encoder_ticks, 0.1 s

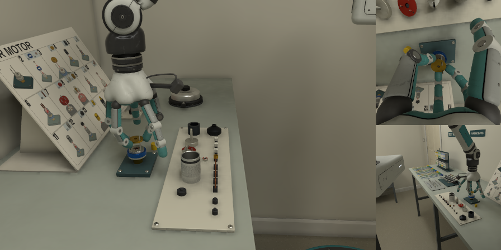R joints -38 62 79 1 39 -14, 547 379 919, -1 0 -100, 63 77 0, 29, tips 0 -22 146, 89 -29 145, 13 19 146, -13 18 146, -95 -31 143. Torso joints 861. Camera 161 889 1212, 42 -82 -39, -90 -44 -3
1620,2750,2949,2055,2493,1894,29,0,-22,146,89,-29,145,13,19,146,-13,18,146,-95,-31,143,861

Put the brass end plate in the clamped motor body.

1620,2766,2939,2055,2486,1893,14,0,-17,144,89,-28,145,11,14,144,-11,15,144,-100,-32,140,861
